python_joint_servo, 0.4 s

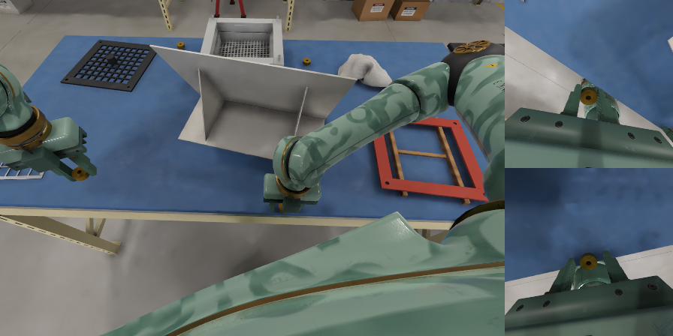R joints 79 45 -111 135 84 -92 147, 284 -168 18, 0 -1 -100, -41 -91 1, 52. L joints 78 47 -74 107 118 -118 97, 464 226 136, 0 0 -100, -1 -100 0, 27. Torso joints 334. Base. Head -21 60. Camera 130 -24 534, 47 -18 -86, -35 -93 0
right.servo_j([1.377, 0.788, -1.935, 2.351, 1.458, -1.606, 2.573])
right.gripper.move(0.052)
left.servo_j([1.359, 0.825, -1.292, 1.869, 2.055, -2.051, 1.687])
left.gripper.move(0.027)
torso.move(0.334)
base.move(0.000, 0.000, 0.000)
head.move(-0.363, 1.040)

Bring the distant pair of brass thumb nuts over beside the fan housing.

right.servo_j([1.363, 0.784, -1.937, 2.339, 1.440, -1.597, 2.567])
right.gripper.move(0.012)
left.gripper.move(0.000)
